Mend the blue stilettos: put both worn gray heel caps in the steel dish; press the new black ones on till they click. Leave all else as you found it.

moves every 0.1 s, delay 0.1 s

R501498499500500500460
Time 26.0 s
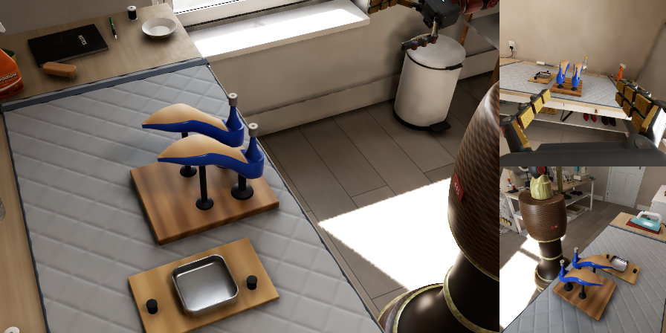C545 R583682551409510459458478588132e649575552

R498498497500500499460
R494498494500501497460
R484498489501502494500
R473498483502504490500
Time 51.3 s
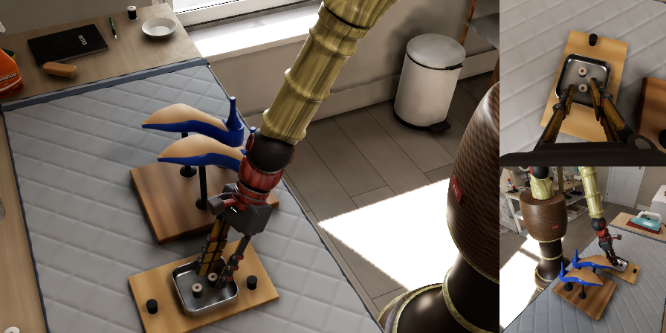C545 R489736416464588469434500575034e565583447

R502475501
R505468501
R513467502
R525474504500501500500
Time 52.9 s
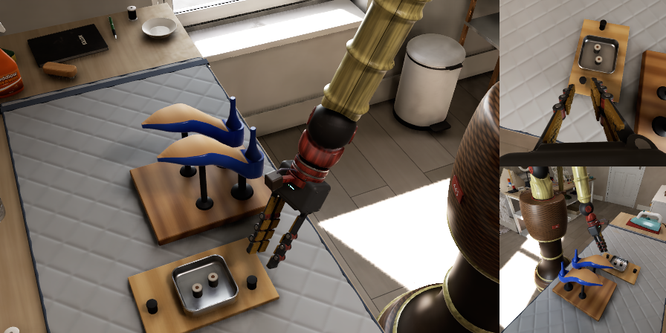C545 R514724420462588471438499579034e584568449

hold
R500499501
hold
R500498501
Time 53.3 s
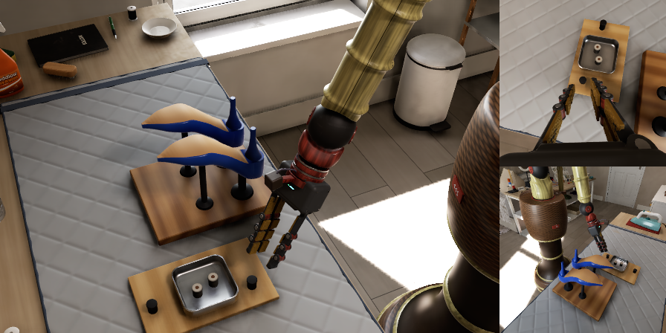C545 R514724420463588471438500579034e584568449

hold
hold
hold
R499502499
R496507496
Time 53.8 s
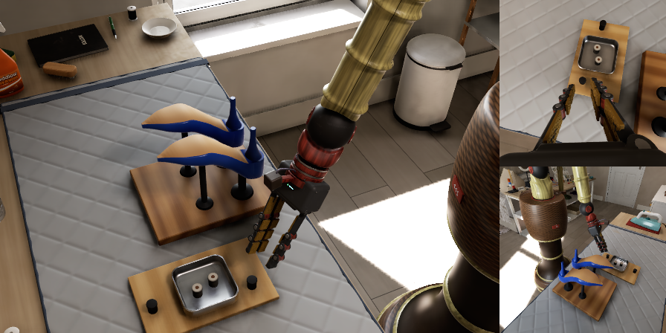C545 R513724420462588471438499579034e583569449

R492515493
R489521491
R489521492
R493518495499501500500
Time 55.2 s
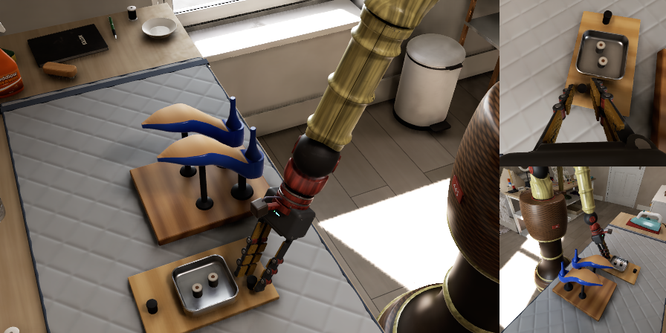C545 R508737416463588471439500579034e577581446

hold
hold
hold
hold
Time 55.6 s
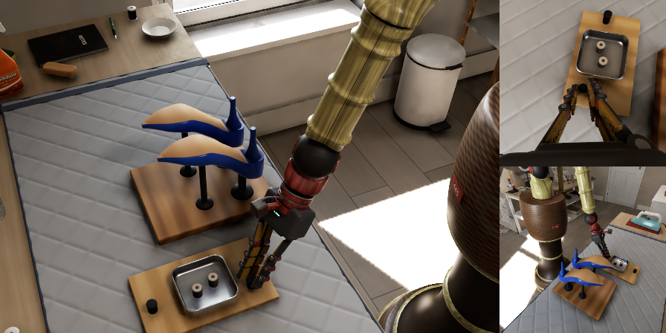C545 R508737416463588471439500579019e577581446

hold
hold
hold
hold
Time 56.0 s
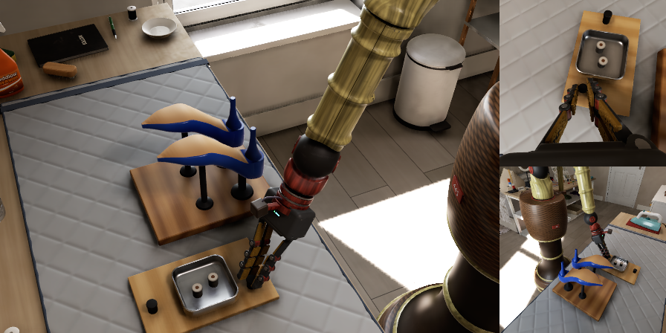C545 R508737416463588471439500579018e577581446

hold
R501492500
R501485501
R501471503
R502462506
R501452515500502500500
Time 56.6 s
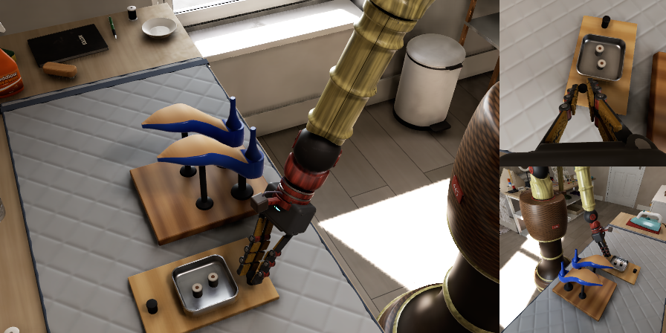C545 R508730416462588471439500579018e580573447

R501449524500504500500
R501450534500506500500
R501453540500507499500
R501456543500507499500
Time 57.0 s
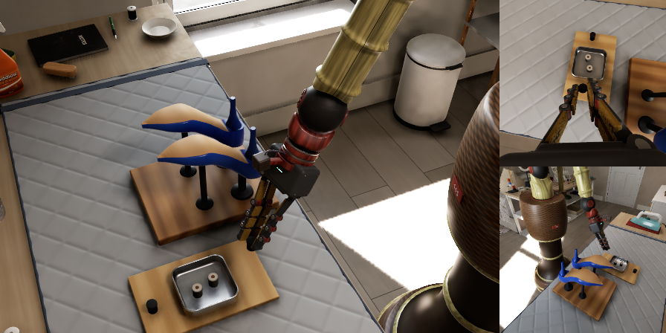C545 R508711426460588473444499583018e586556454

R501457543500507499500
R501458543500508500500
R501458544500508500500
R502461548500507500500
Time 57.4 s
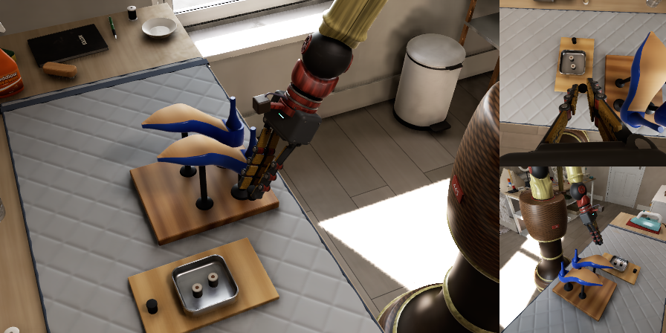C545 R508694443458588477452500588018e593542462

R502466551501507499500
R502477555501508499500
R501487557500508499500
R501498552500507500500
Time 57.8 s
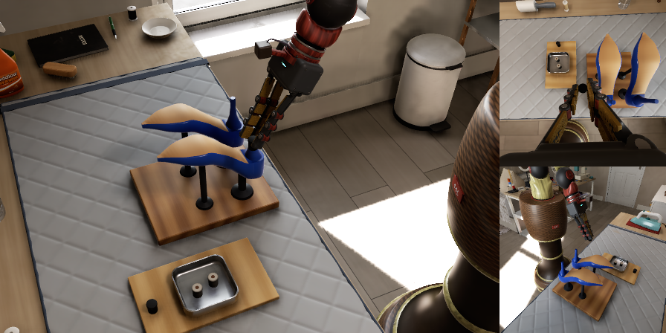C545 R509682463456588482461500592018e598535471

R501505543500505500500
R501511528501503500500
R501515515
R501512505
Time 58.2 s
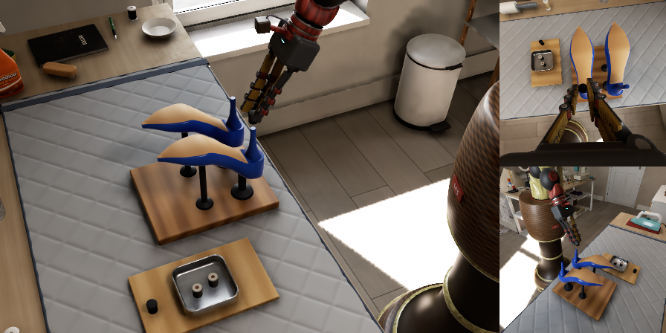C545 R509685478455588484466501594018e596538477

R502507501
hold
R502500499
hold
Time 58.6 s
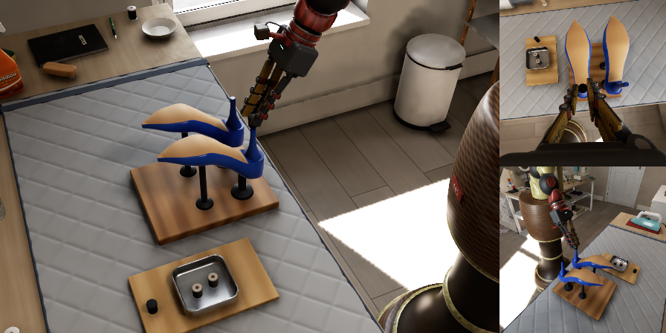C545 R509688479455588484467500594018e595539477

hold
hold
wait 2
R503499499
hold
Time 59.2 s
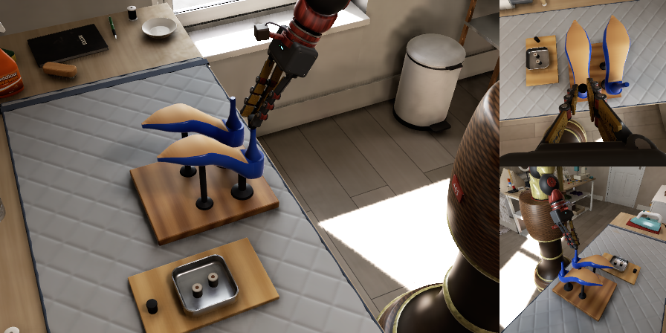C545 R508688479455588484467500594018e595539477

hold
hold
hold
R501501500
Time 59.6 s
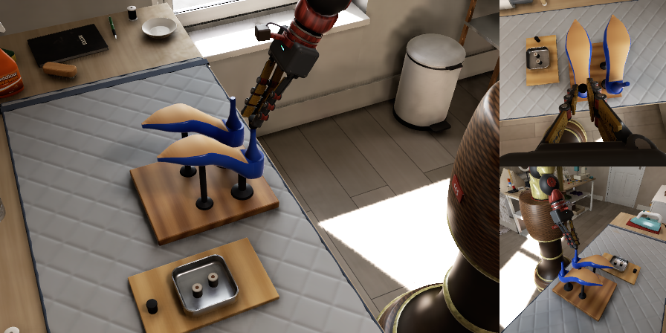C545 R509688478455588484467500594018e595539477

R501504500
R501506500
R501507500
R501508500
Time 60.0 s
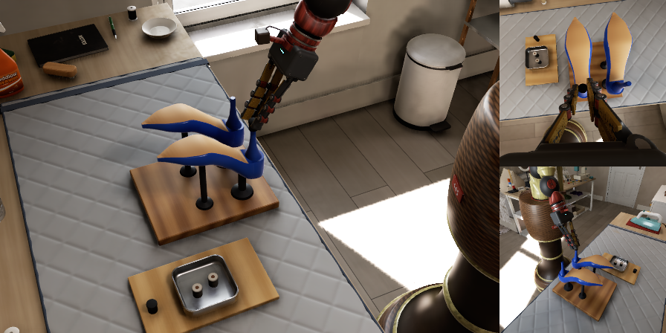C545 R509691478456588484467500594018e594541477

R501510500500501501500
R502512500
R502511500
R501513500
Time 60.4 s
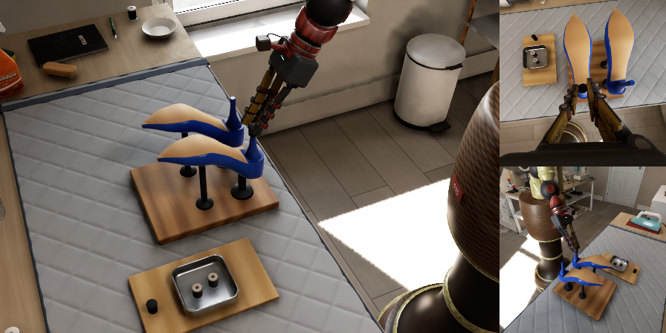C545 R509694478454587484467500594018e593544478

R501516500
R501517500
hold
hold
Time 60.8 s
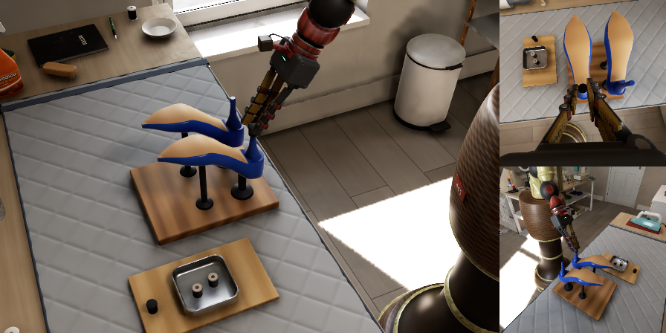C545 R509694478453587484467499594018e592545478

R501512500
R502507500
R502501500
R502497500
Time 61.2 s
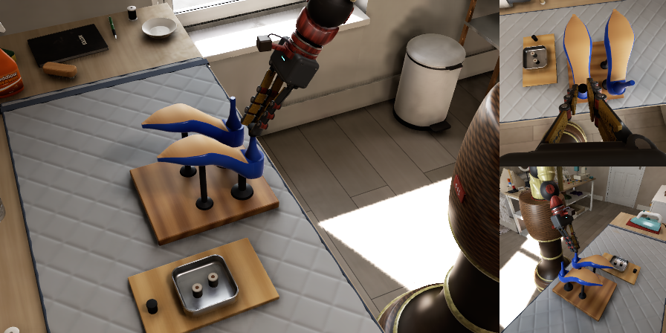C545 R509694478454587484467500594018e592544478

R502496500500500499500
hold
hold
R502497500500500500517
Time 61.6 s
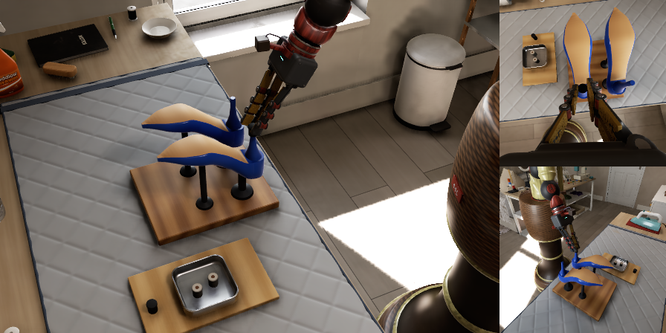C545 R509694478455588485467500594018e593543478

R502498500
hold
hold
hold
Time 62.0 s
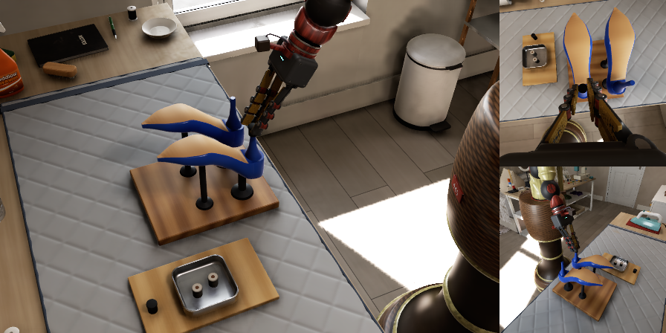C545 R509693478455588485467500594024e593543478

hold
hold
hold
hold
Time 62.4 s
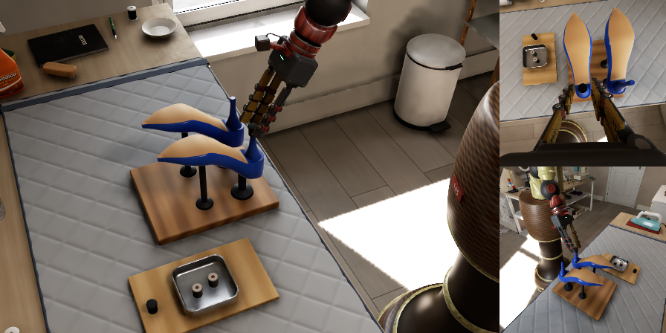C545 R509694478455588484467500594035e592543478

R503493500
R504487500
R504478500
R504474496
R497477487500498500500
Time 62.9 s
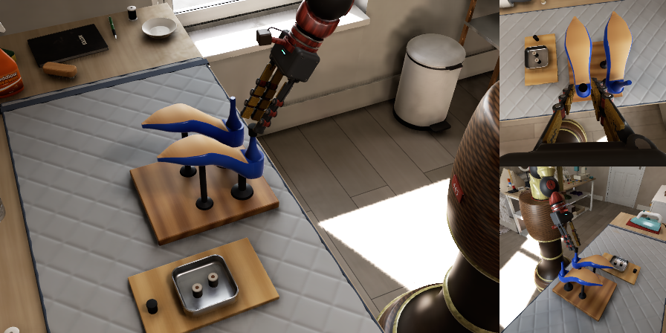C545 R510688478455588485467500594035e597538476

R489486476500496500500
R480495464500494500500
R473499456499493500500
R472503451499492500500
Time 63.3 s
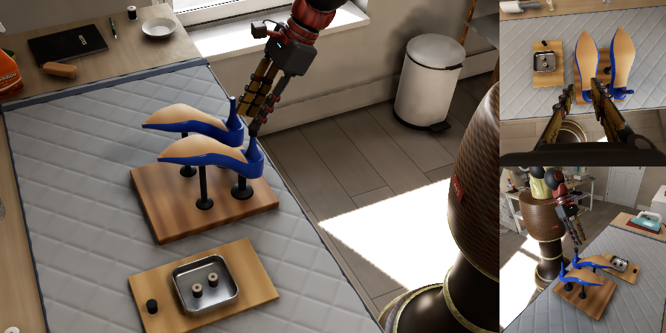C545 R504683468456588482462500592035e594538471

R472505450499492501500
R473510451500492501500
R473516453500493501500
R474523456499492501500
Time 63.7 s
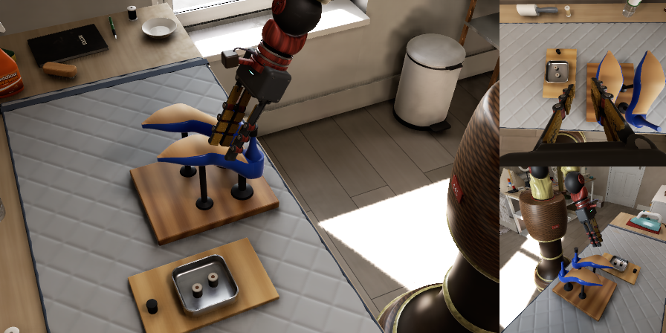C545 R492687448458588478452500588035e584544463

R476529458499492501500
R477532461499492501500
R478535462499492501500
R479536463499492501500
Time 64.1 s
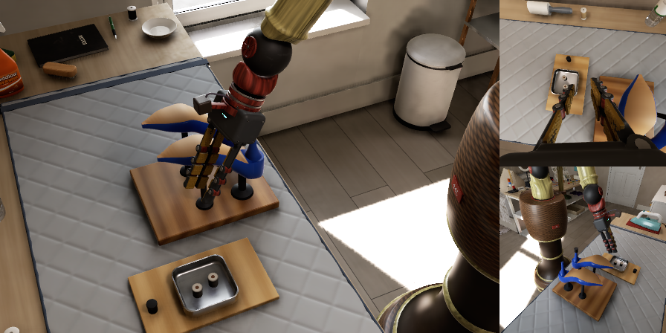C545 R482699431461588473443500582035e571557455

R479536464499493501500
R480534465499493502500
R481532467499493502500
R484527473499495501500
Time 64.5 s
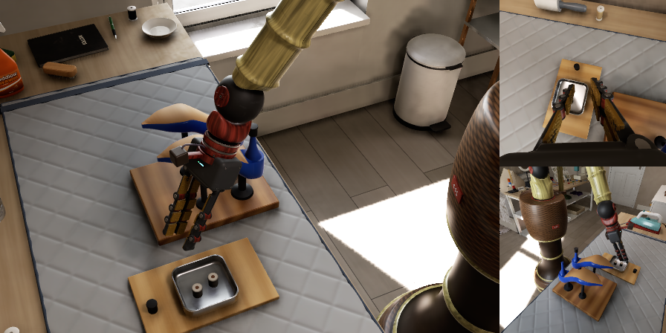C545 R473714417463588469435500576035e561572448

R486522479
R490515486
R494510491
R497503497
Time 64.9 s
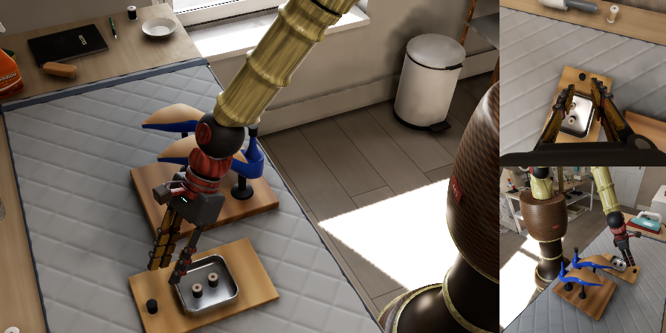C545 R467723408465588467432500574035e557581444

R500500500
hold
hold
hold
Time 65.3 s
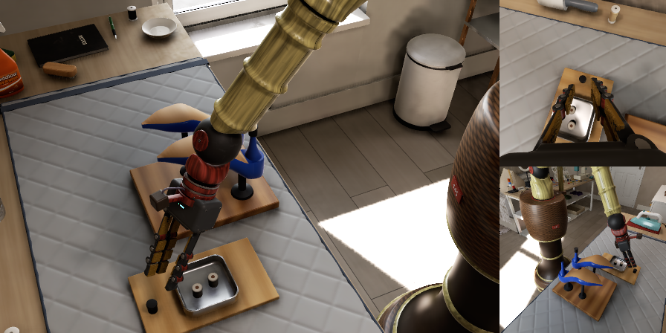C545 R467724407464587467432500574035e557582444

hold
hold
R502498502
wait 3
R499503499
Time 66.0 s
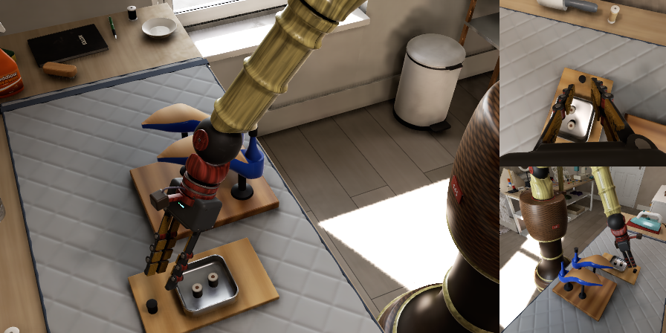C545 R467724408464587467432500574035e557582444

R496507496500499500500
R492515492
R488518489
R490521490
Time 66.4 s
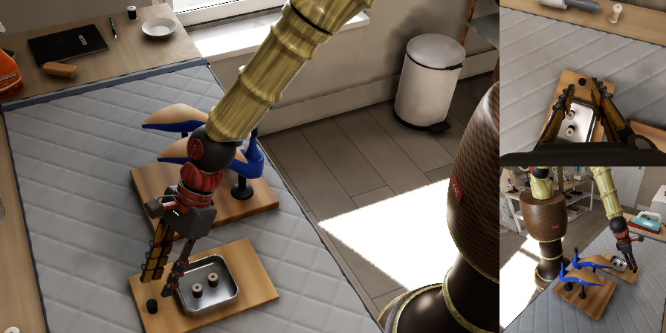C545 R463730405465587467432500573035e554588442

R493518493
R498514497
R500509500
R502504501
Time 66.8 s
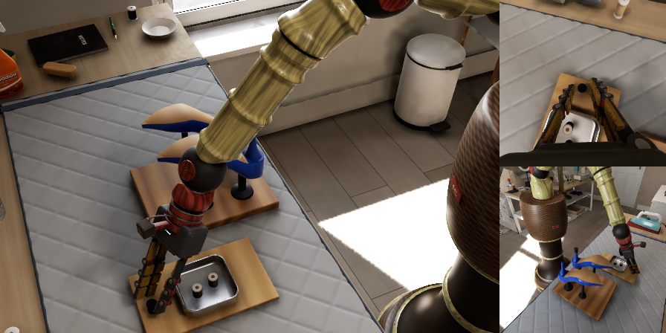C545 R461737402465587467432500573035e552595441

hold
hold
hold
R502499501500500501465
hold
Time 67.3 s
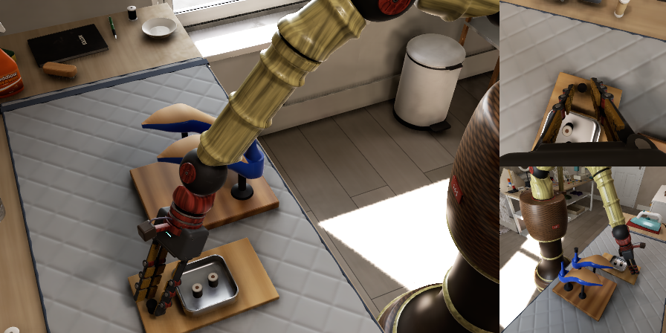C545 R461737402464587467432500573035e552596441

hold
R501497500
hold
hold
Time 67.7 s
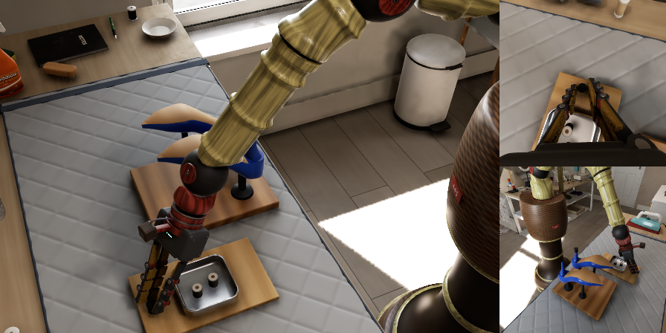C545 R461737402464587467432499573019e552596440

hold
hold
hold
hold
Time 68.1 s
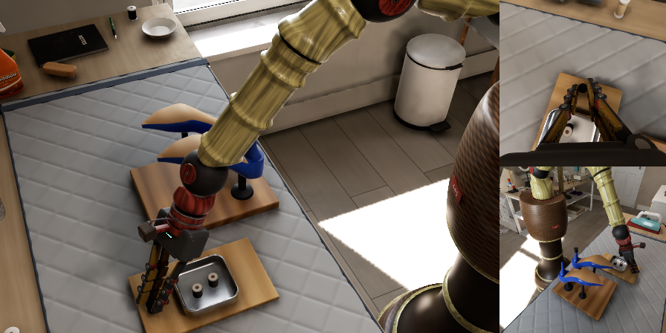C545 R461737402464587467432499573018e552596440

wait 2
R502493502
R502486502
R503472503
R504462506
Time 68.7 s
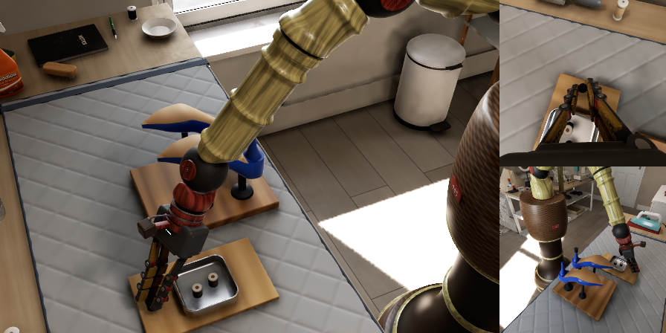C545 R461732402464587467432499573018e553592441

R507453514500502499500
R510450523500504499500
R513451532500506499500
R515455537500507499500
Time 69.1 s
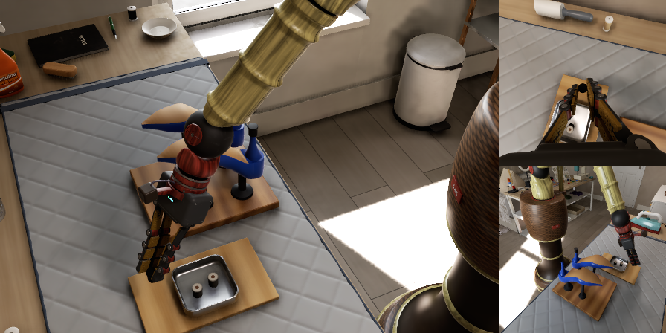C545 R464714410462587469436499576018e560575445

R515458540500508499500
R515458540500508500500
R515458541500508500500
R516459542500508500500
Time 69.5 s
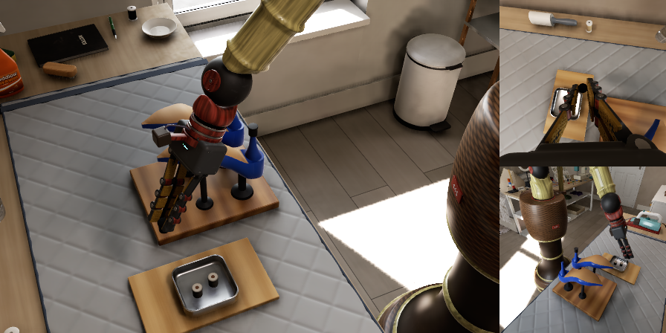C545 R469697425459587473444500583018e569560453

R517463544500508499500
R518468547500508499500
R519475551500508499500
R520480554500508500500
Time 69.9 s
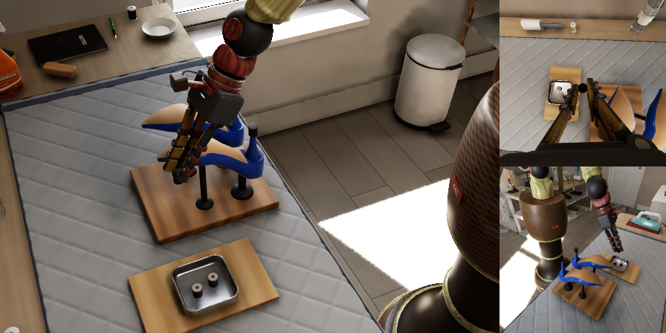C545 R476684443456587477454500589018e579548461

R521488555501508500500
R521494556501508500500
R521499556500508499500
R521500557500508499500
